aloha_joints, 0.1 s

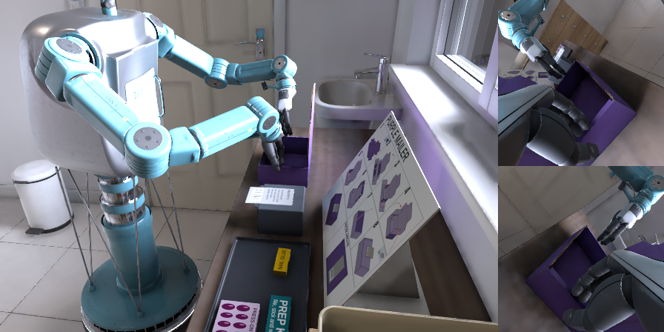R joints 64 28 -60 85 79 -60 -51, 547 -61 81, 21 4 -98, 2 100 5, 22, tips 15 28 125, 21 65 126, 5 65 126. L joints 51 33 -33 81 80 -79 -73, 553 194 82, 21 -6 -98, 3 100 -5, 22, tips 15 -28 125, 21 -65 126, 4 -65 126. Torso joints 265. Base. Camera 657 -1038 586, -17 87 -46, 98 18 -4
[0.886, 0.582, -0.574, 1.414, 1.399, -1.371, -1.271, 0.23, 0.015, -0.028, 0.125, 0.021, -0.065, 0.126, 0.004, -0.065, 0.126, 1.110, 0.487, -1.055, 1.478, 1.372, -1.055, -0.884, 0.23, 0.015, 0.028, 0.125, 0.021, 0.065, 0.126, 0.005, 0.065, 0.126, 0.265, 0.000, 0.000, 0.000]

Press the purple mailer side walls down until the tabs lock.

[0.905, 0.596, -0.566, 1.462, 1.397, -1.400, -1.192, 0.27, 0.015, -0.028, 0.125, 0.022, -0.073, 0.127, 0.004, -0.066, 0.126, 1.135, 0.503, -1.045, 1.525, 1.361, -1.086, -0.821, 0.27, 0.015, 0.029, 0.125, 0.022, 0.073, 0.127, 0.005, 0.065, 0.126, 0.264, 0.000, 0.000, 0.000]
